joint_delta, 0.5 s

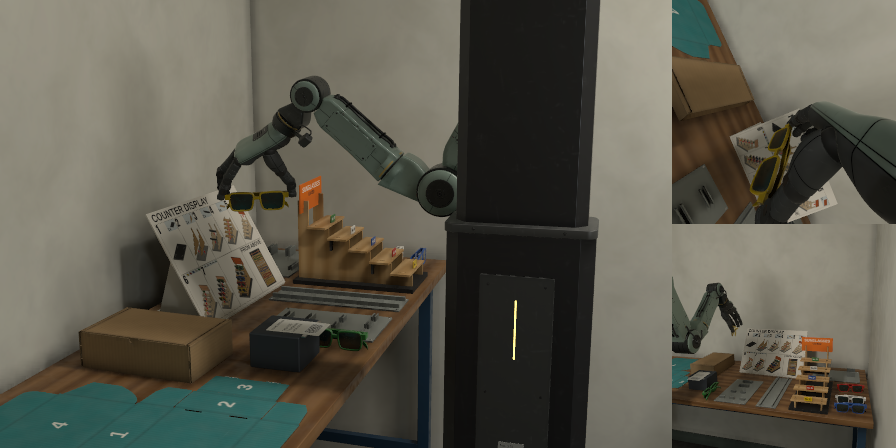R joints -92 20 110 -6 -89 -27, 91 598 321, 35 12 -93, -32 95 0, 115, tips 20 -20 143, 27 136 144, 5 127 148, -16 126 145. Torso joints 802. Base. Camera -1645 -138 656, 93 30 -21, 30 -95 -1

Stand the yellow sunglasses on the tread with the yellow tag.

R506498504506504497500t500506501i498487505m500500500r500501500 B533500500
